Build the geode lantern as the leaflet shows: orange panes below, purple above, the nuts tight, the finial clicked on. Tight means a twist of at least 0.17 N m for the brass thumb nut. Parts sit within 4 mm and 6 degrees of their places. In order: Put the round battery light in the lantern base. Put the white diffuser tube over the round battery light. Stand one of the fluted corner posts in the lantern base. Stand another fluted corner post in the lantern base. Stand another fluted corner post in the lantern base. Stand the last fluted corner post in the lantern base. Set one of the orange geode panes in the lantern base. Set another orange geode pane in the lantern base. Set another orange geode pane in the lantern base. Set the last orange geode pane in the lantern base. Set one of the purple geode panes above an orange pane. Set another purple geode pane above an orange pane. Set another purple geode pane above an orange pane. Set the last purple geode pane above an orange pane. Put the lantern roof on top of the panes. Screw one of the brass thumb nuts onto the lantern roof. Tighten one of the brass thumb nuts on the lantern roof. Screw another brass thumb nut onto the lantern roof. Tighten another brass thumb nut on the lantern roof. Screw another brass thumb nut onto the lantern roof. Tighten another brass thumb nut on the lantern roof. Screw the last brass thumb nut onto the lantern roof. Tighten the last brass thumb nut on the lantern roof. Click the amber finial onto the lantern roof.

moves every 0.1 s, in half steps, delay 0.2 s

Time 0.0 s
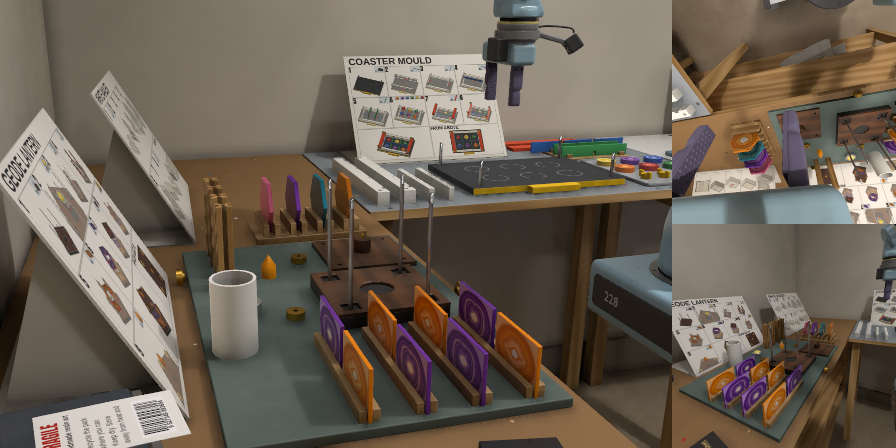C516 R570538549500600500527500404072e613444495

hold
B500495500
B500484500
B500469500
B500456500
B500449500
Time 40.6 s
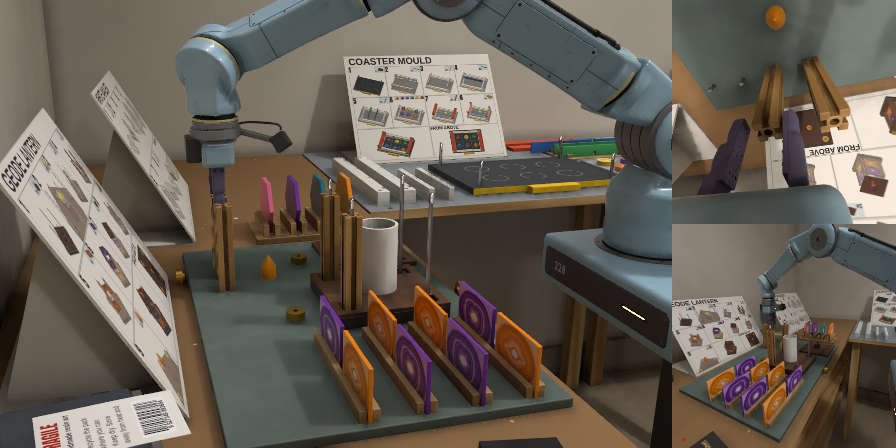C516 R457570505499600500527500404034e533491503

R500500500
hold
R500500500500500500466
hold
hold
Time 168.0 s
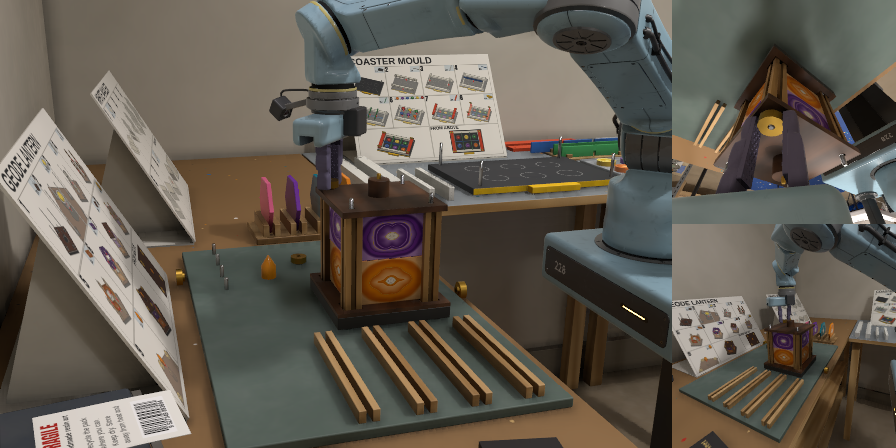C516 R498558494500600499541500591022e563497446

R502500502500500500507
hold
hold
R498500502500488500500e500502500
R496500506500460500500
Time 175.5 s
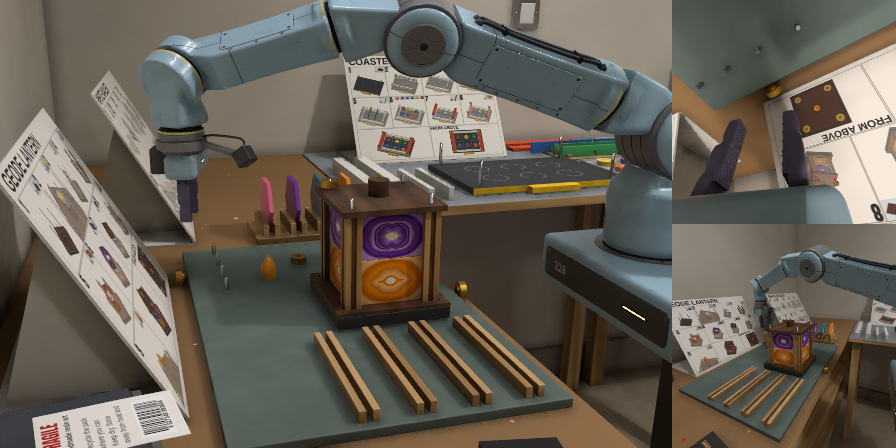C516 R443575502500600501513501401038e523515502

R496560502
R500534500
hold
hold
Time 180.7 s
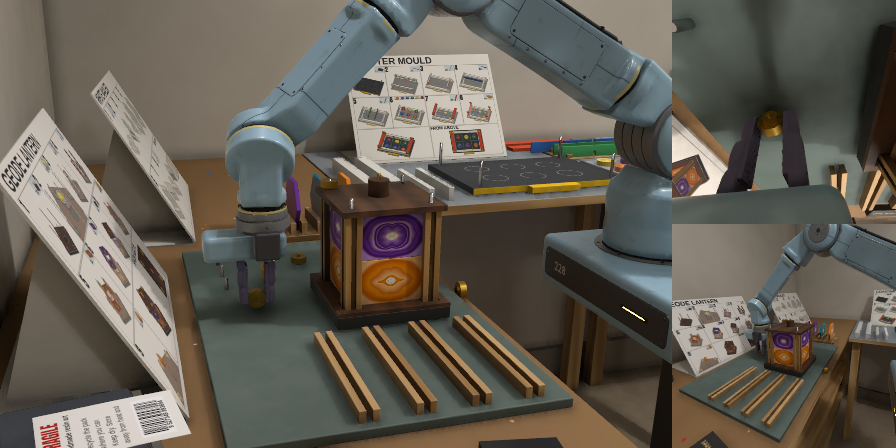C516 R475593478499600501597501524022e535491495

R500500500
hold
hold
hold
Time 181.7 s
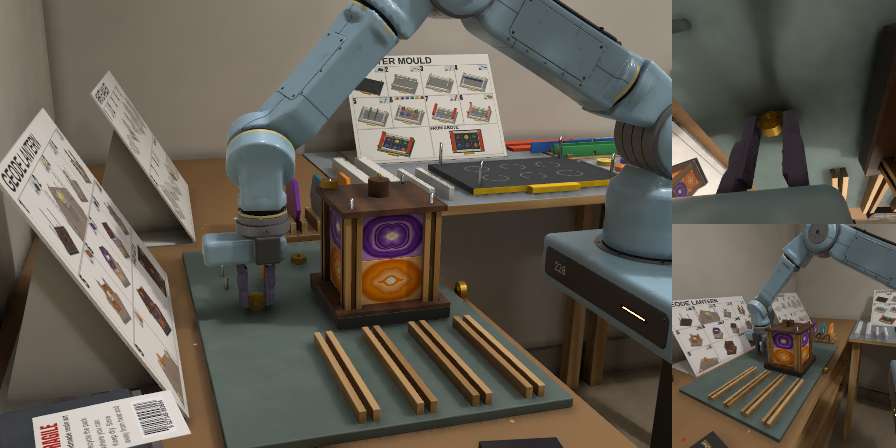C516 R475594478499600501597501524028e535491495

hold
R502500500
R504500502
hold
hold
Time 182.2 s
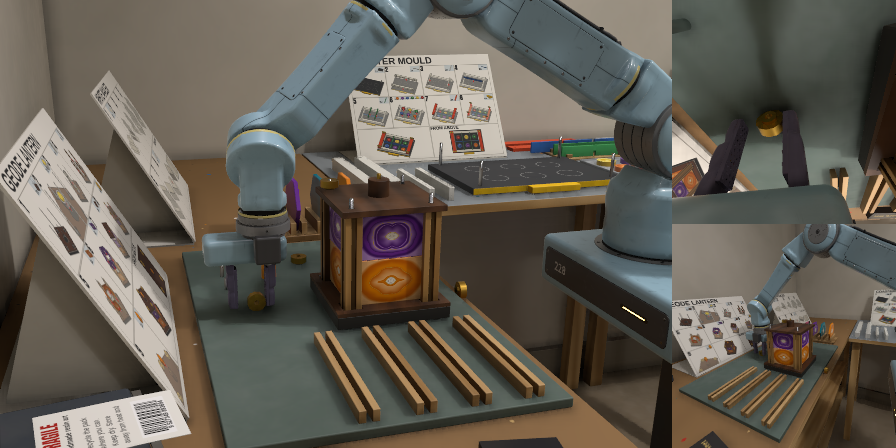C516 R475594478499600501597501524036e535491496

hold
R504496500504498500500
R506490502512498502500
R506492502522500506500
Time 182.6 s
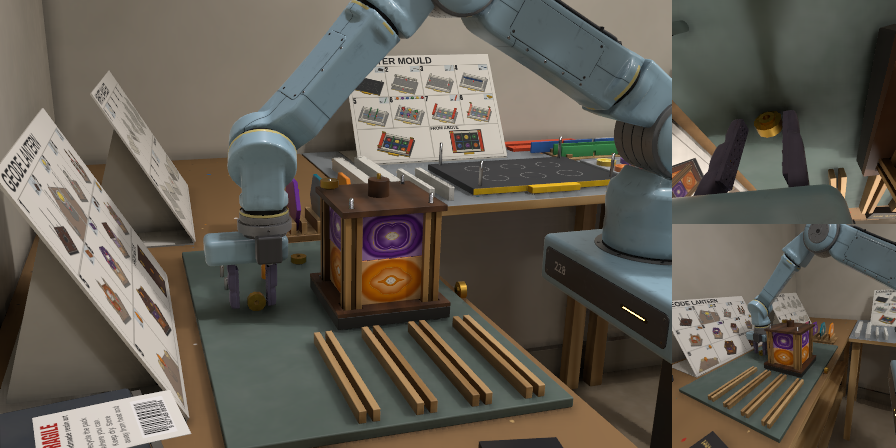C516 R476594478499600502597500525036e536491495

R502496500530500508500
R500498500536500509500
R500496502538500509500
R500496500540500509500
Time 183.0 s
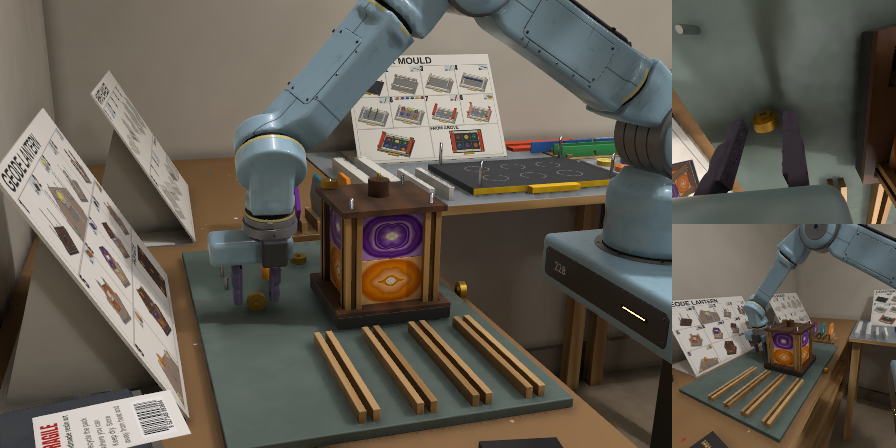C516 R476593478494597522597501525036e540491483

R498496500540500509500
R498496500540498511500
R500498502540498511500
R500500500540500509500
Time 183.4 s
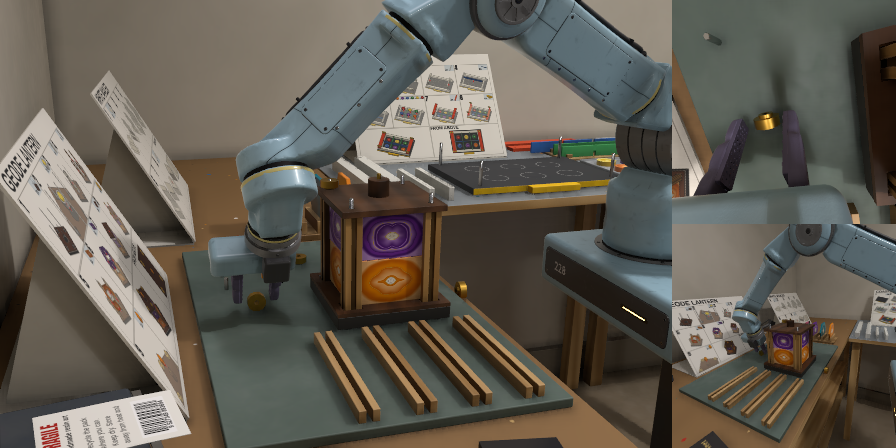C516 R476592479487586549597501525036e545497467

R500500500540500509500
R500500500540500509500
R500498498538500509500
R500500500532500508500
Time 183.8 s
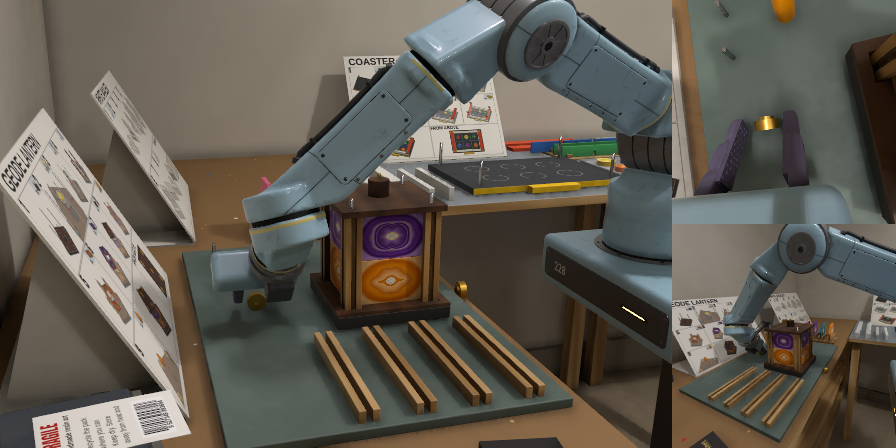C516 R476592479482567572597500525036e549508453

R500500500526500506500
R500500500514500502500
R500500500
hold
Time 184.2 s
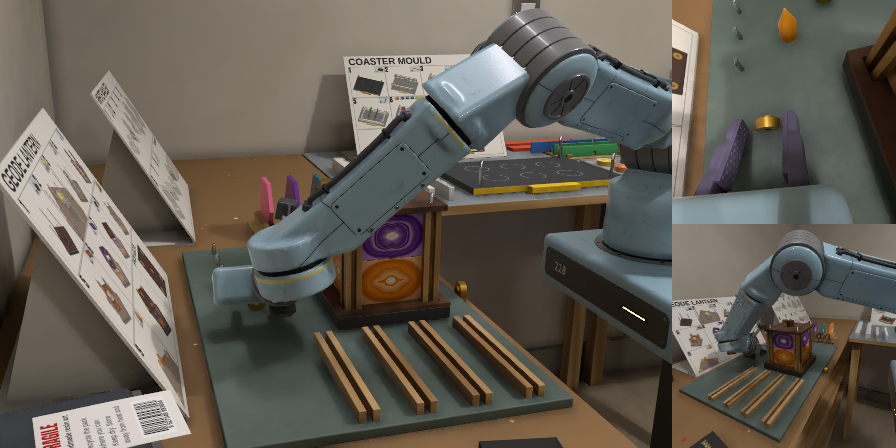C516 R476592478479552583597500524036e551516447

hold
R496510498
R494518496502500500500
R494514498
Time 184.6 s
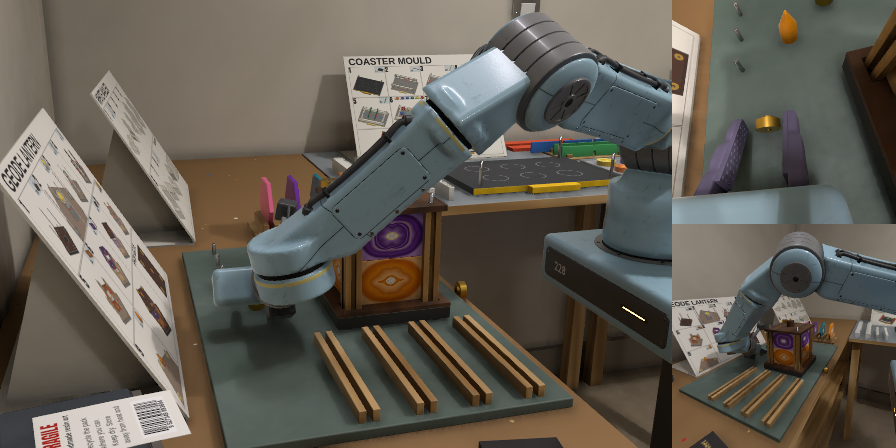C516 R476592478479552583597500524036e551517447

hold
hold
hold
R500500500500500500464
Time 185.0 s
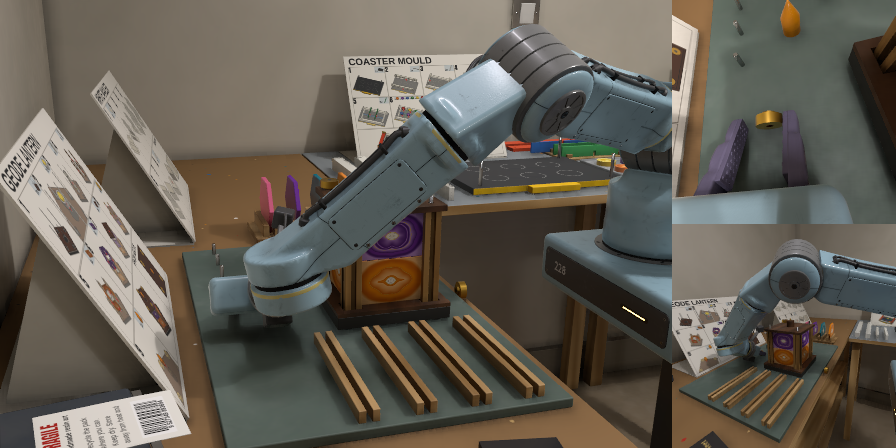C516 R475594478479551583597500524036e550519446

hold
hold
hold
hold
hold
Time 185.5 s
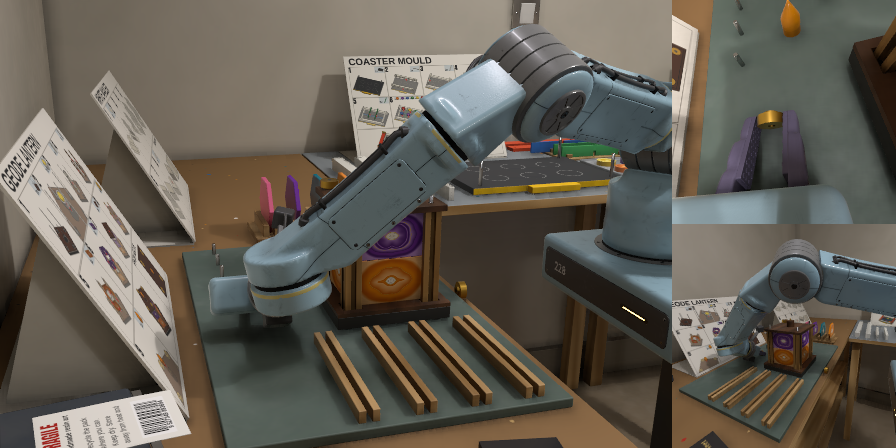C516 R475594478479551583597500524022e550519446

hold
hold
R500488498496500500500
R500476496490500498500
R502478492476500494500
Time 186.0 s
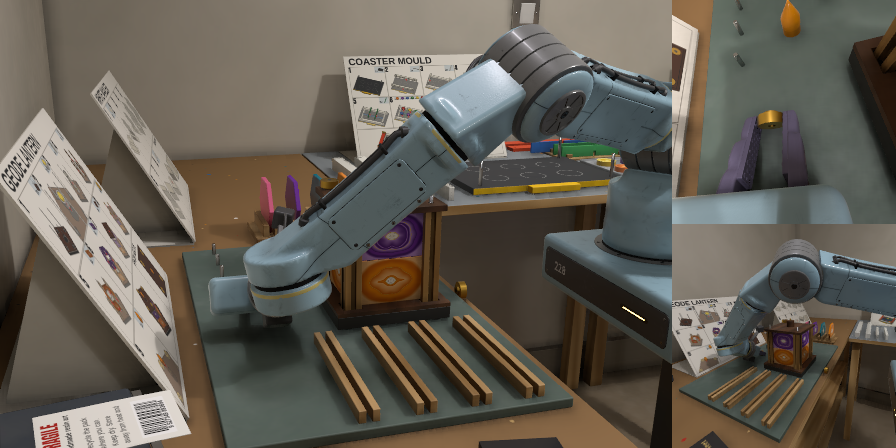C516 R475593478479552583597500525022e550518447

R502492488464500491500
R502496486456500489500
R502498484452500489500
R502496482450500489500
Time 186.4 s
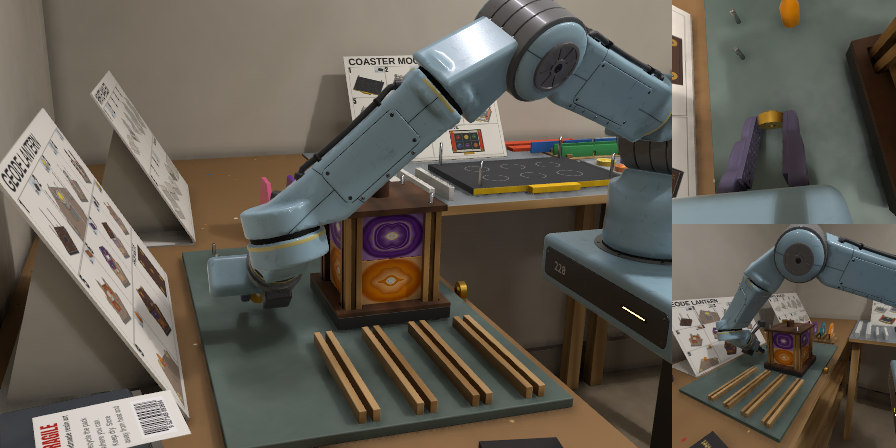C516 R476590475483572568597500525022e548506455

R504494482450498487500
R504494482448498487500
R504496480448500487500
R502498480450500487500
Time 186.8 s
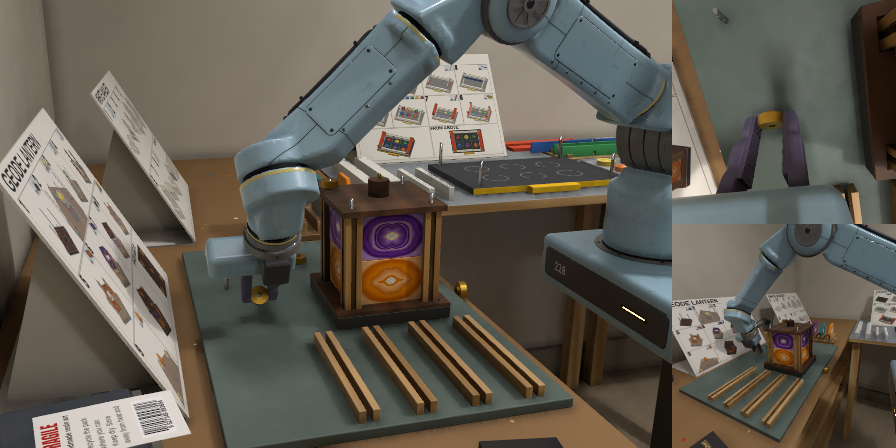C516 R476589472490593537596500526022e544493472

R502500480450500487500e475484582
R504502480450500487500
R504504480448500487500
R504502480448500487500
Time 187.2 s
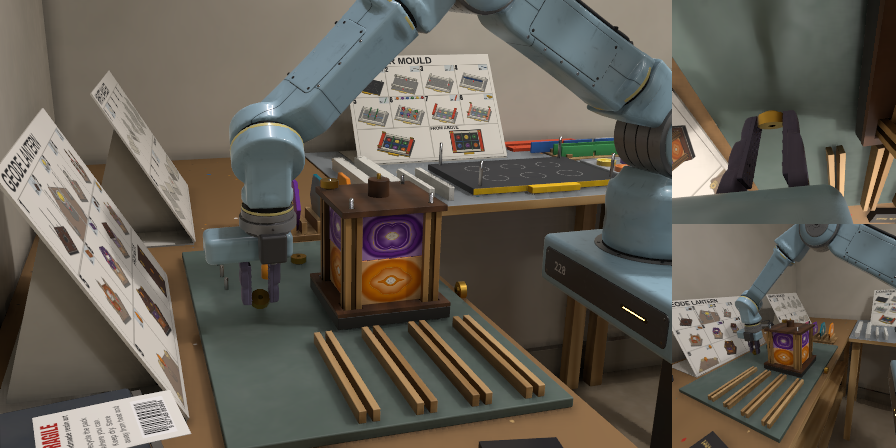C516 R477589467500600501596500527022e538489489

R504502482450500487500
R504502482452500487500
R502504484456500487500
R500512490468500492500
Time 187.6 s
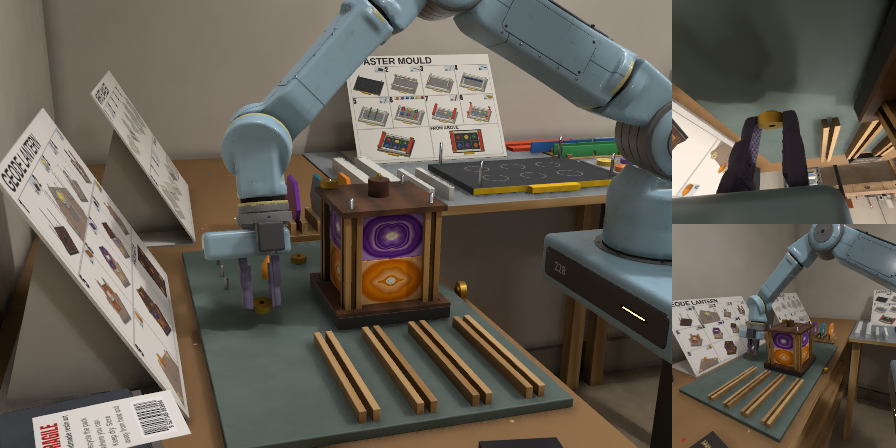C516 R478589463509593465596501527022e532493509

R502520494482500496500
R502516496492500498500
hold
hold
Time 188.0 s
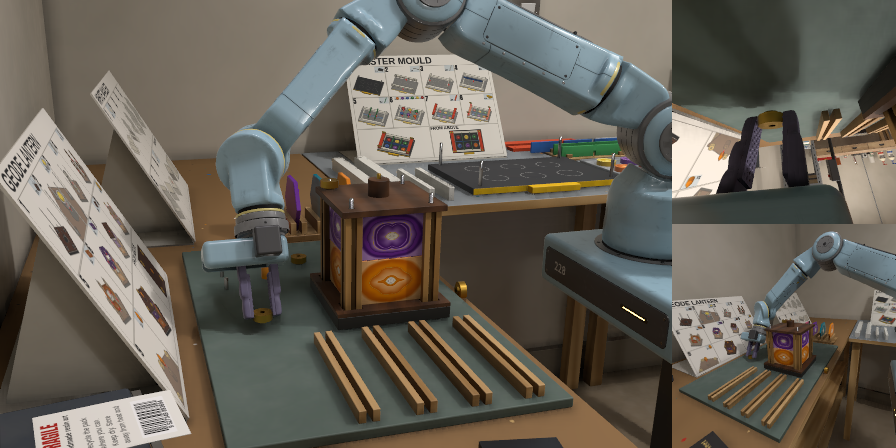C516 R478592461513586451596501527022e529498517

hold
R500506500
R500510500
R500512500
R500510500
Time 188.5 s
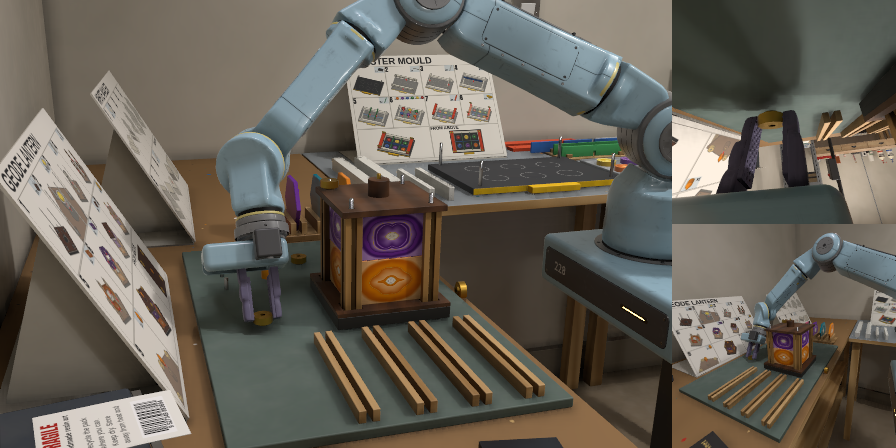C516 R478593461513586451596501527022e528499517

R500510500
R500508500
R500500500
hold
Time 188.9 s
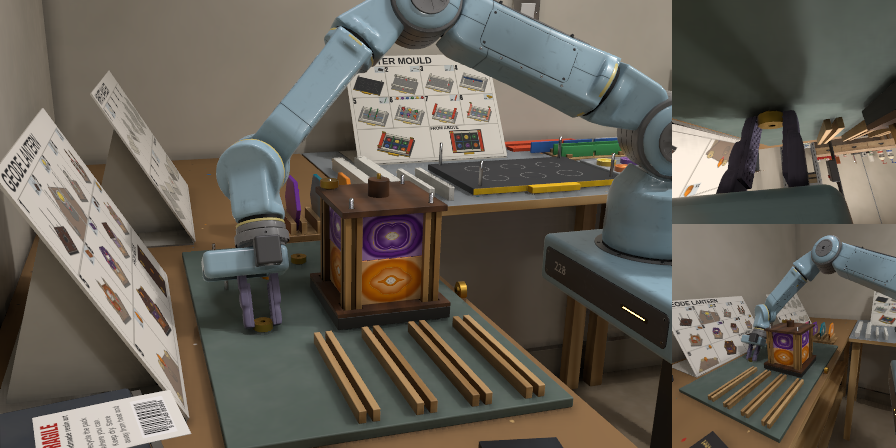C516 R478595461513586450596501527022e528500517

hold
hold
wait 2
R500500500500500500516
hold
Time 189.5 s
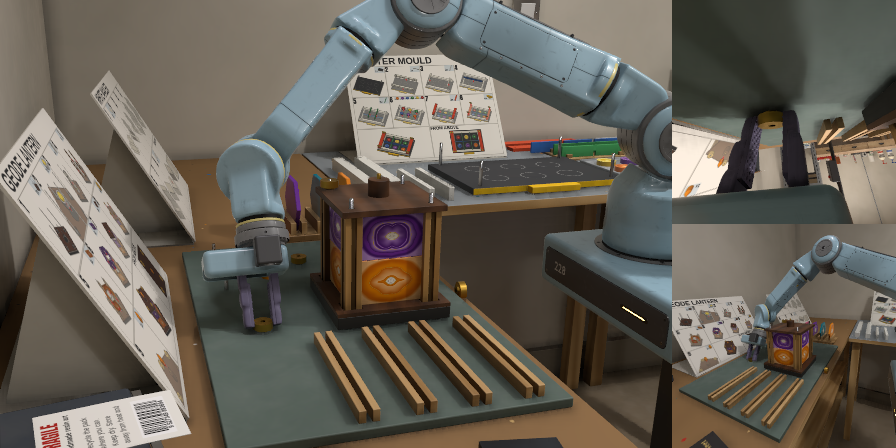C516 R478594461513586451596501527022e528500517

hold
hold
hold
hold
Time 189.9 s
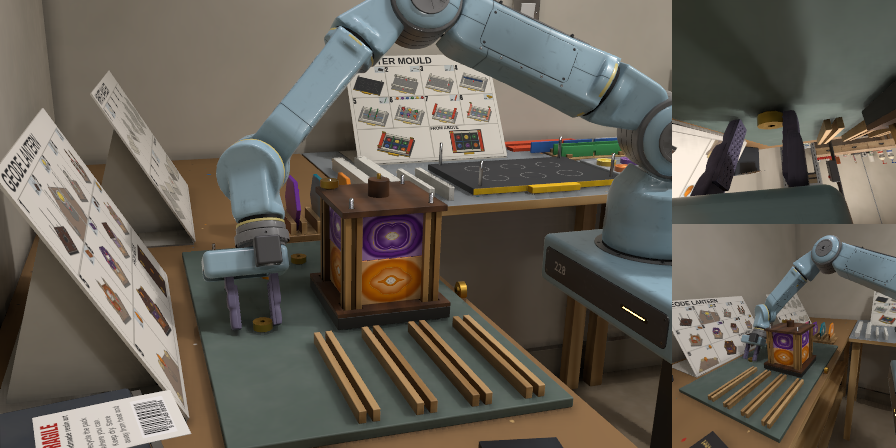C516 R478595461513586451596501527038e528500517

R502500500
hold
R502500500
R502500500
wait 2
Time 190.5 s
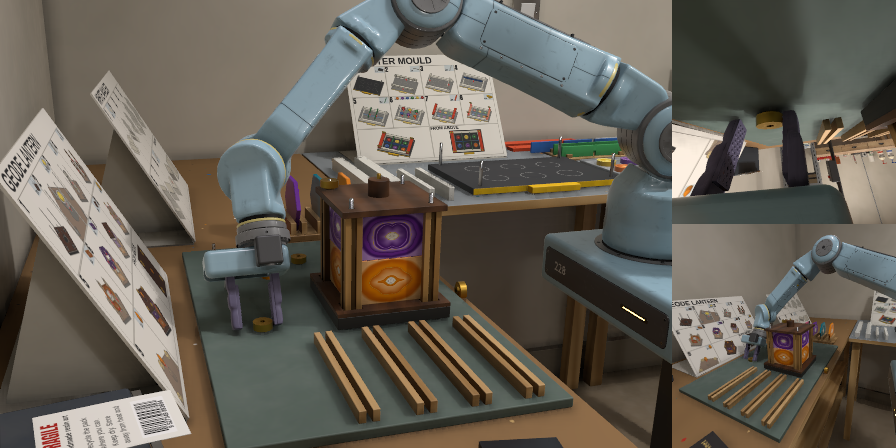C516 R479595461513586451596501527038e528500517

hold
R504494502504500502500
R506490502510500502500
R504492500520500504500
R500498500528500506500
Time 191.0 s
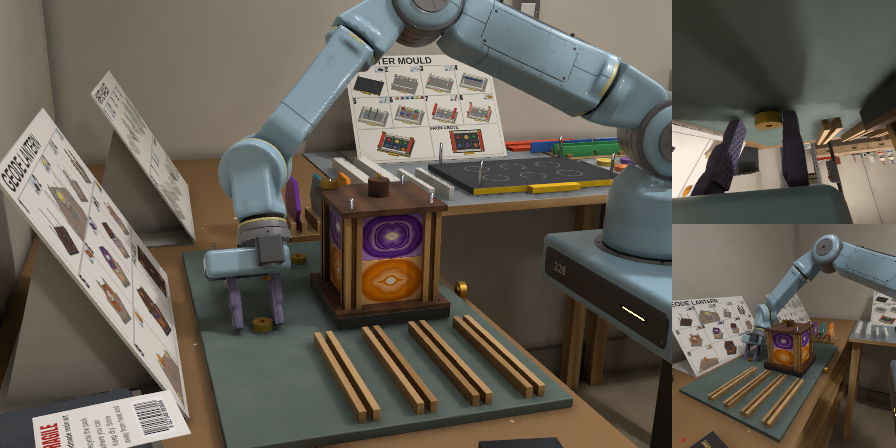C516 R479594462512587452596501527038e529497515

R500498500534500509500
R500496502538500511500
R500496502538500511500
R500496502536500511500
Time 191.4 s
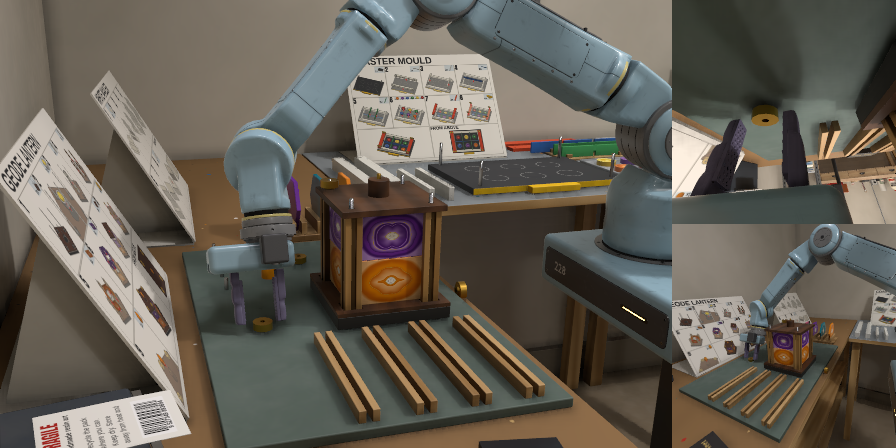C516 R480593462507596472596500527038e534492501

R500496502530500508500
R500496500524500506500
R500498502514500504500
R500500500
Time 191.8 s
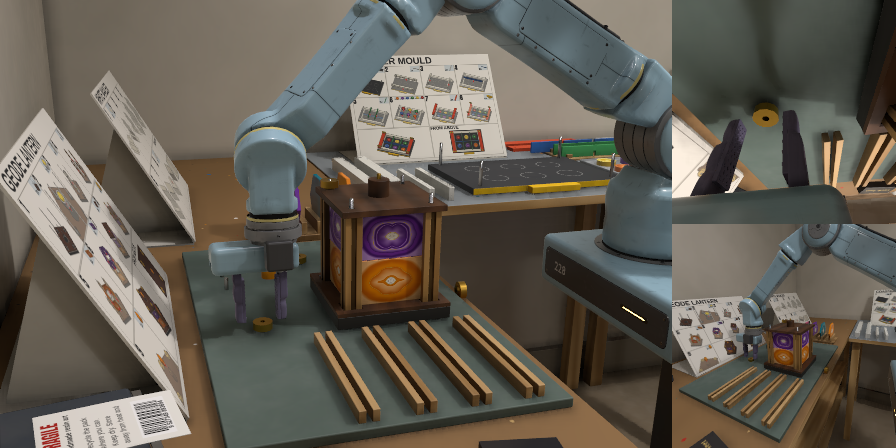C516 R480592462500600496596501527038e538490488

hold
hold
hold
R496514498500500498500
R492524498
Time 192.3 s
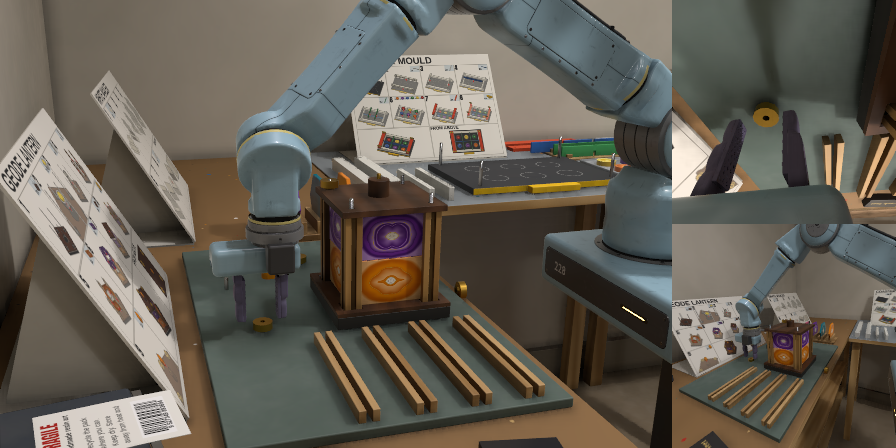C516 R480592462499600500596501527038e539490486

R494520500
hold
hold
hold
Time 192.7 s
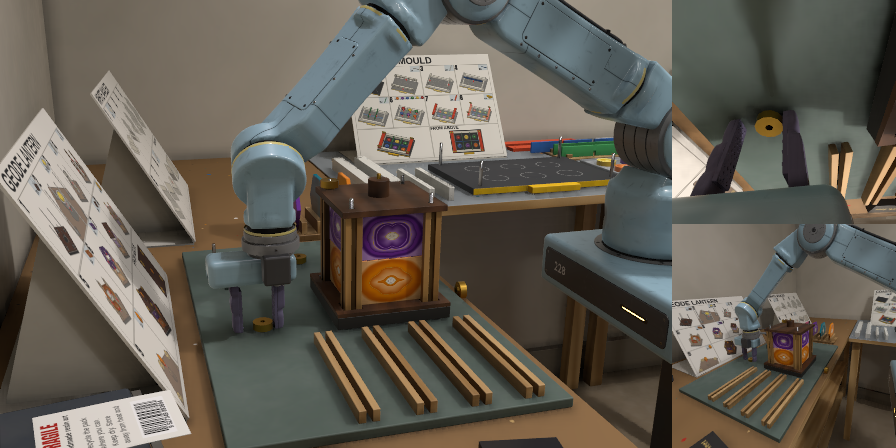C516 R479595462500600500596500527038e537493486

R500500500500500500462
hold
hold
hold
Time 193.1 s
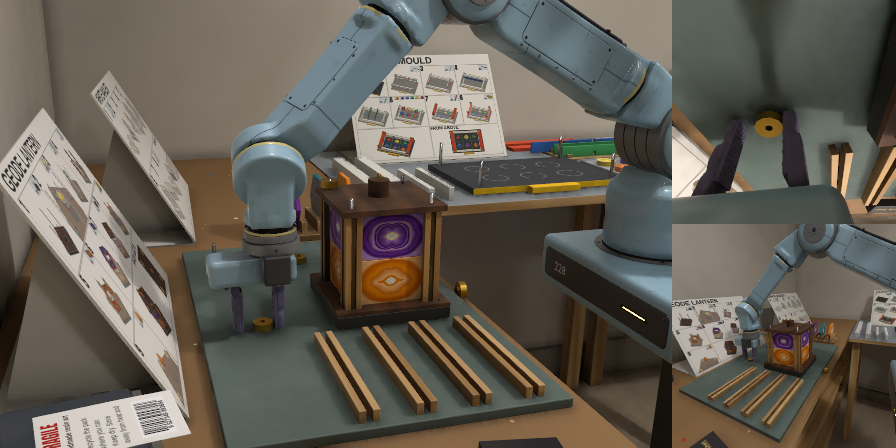C516 R479595462500600500596500527028e537493486

hold
hold
hold
hold
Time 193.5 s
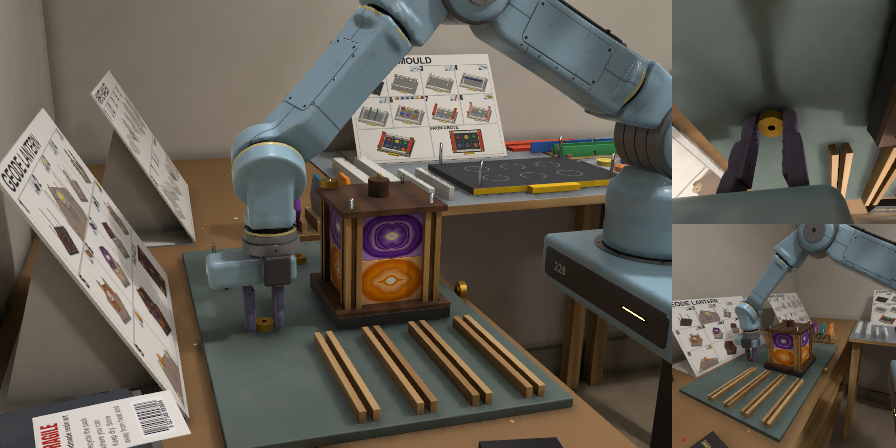C516 R479595462500600500596500527022e537493486

R500474500
R500446500
R500416500
R500400498
R500388498
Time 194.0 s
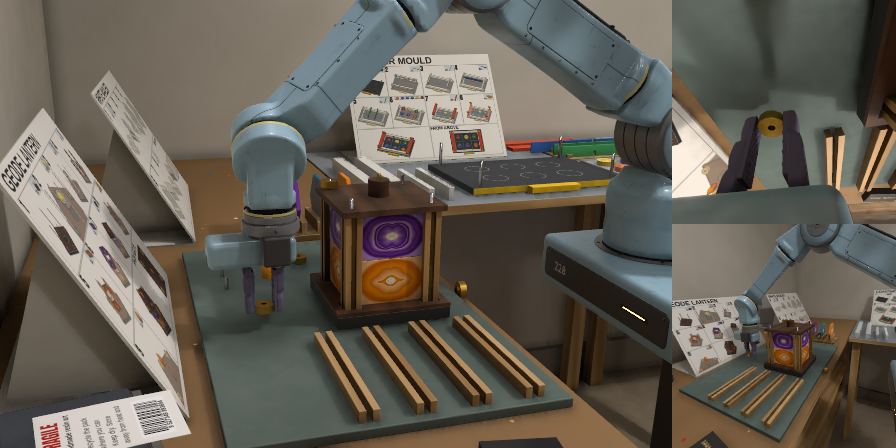C516 R479585462500600500596500527022e541487488

R502388500
R510396504500494500500
R526406508500486500500
R554436513500474498500e554444517
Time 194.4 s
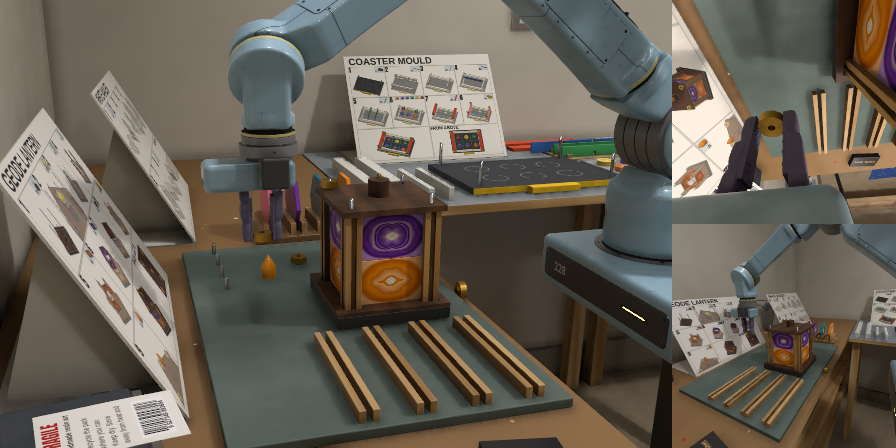C516 R480560462499600500596501529022e549476491

R580466519500462498500
R596486523500456500500
R598494527500454500500
R600498528500452498500
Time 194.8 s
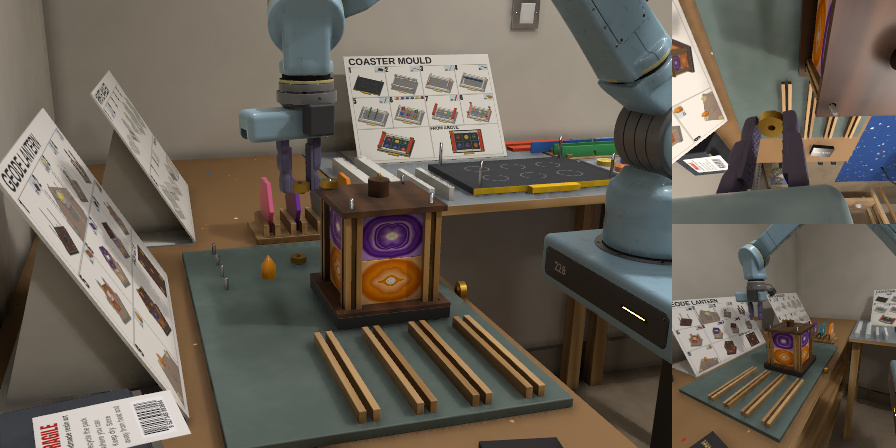C516 R495551466499600500585501552022e562463496

R600498525500452498500
R600496525500452500500
R594496523500454500500
R574498519500466500500
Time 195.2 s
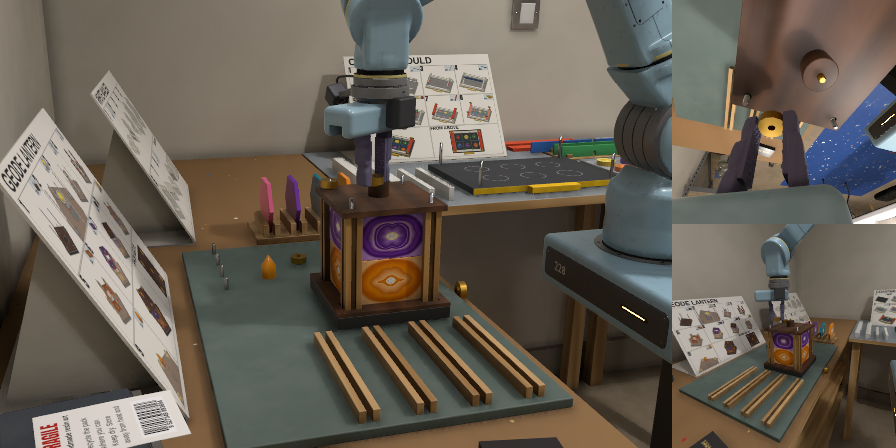C516 R517551473499600500560500580022e576453504

R552500513500476498500
R528500506500486498500
hold
hold
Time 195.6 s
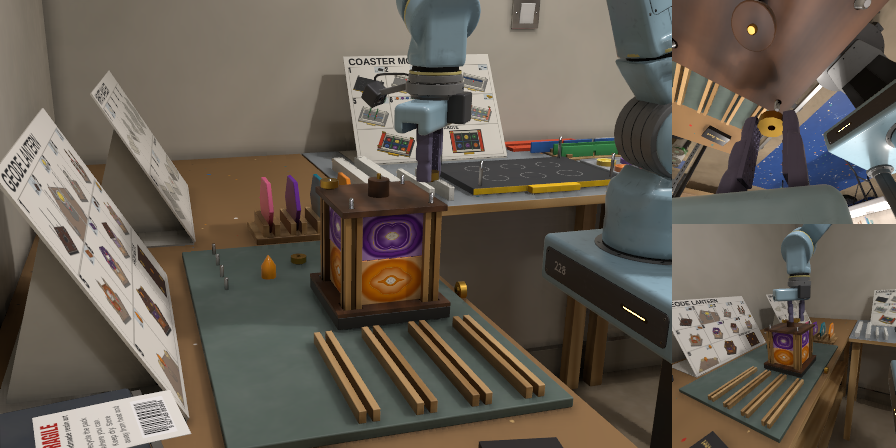C516 R530550476500600500543500590022e585449507

hold
hold
hold
R498500500
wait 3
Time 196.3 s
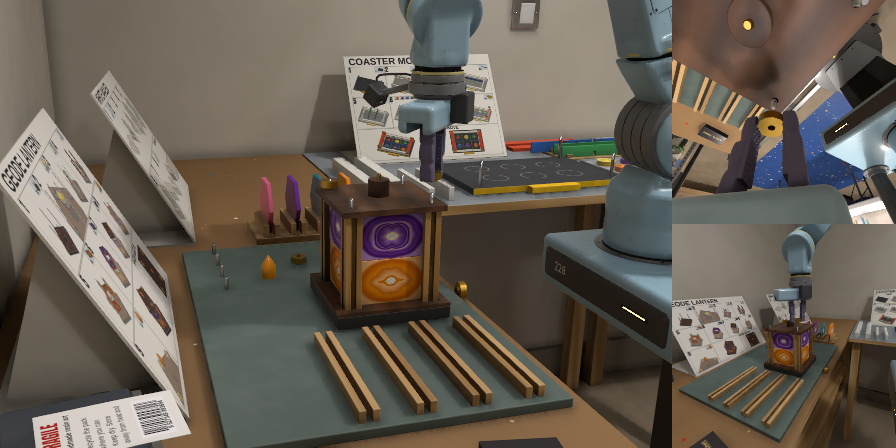C516 R529550476500600500543500590022e585449507

R500512500
R500522498
R502524498
R502518500
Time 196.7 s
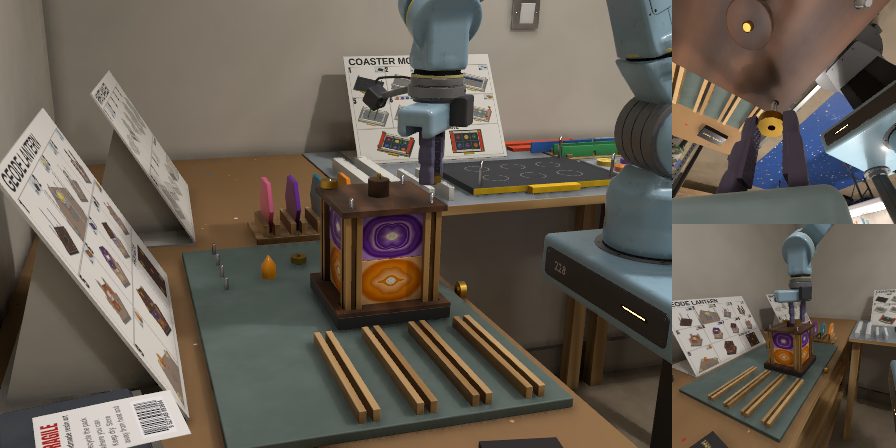C516 R529553476500600500543500590022e583450506

R500514500
R500514500
R500508500
hold
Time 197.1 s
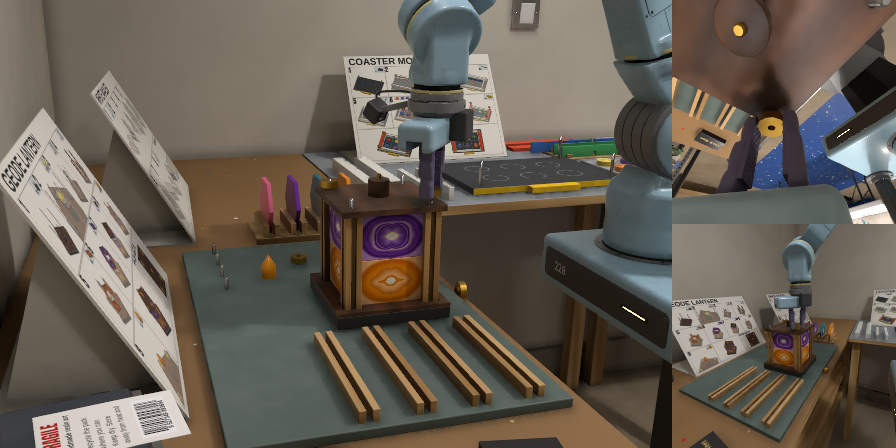C516 R529557476500600500543500590022e581451506

hold
R502502498500530500500
R504502496500562502500
R506502494500584502500
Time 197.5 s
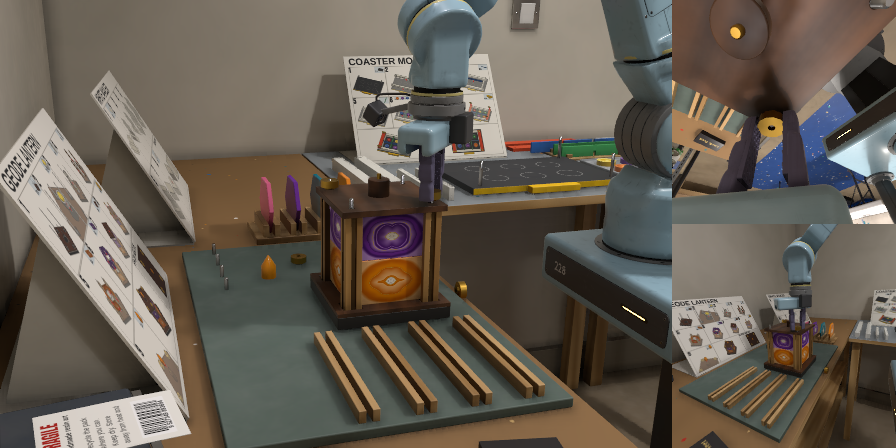C516 R530557476500600500551500586022e581451505

R506502492500600500500
R504502490500606500500
R502502490500606500500
R500502490500608500500
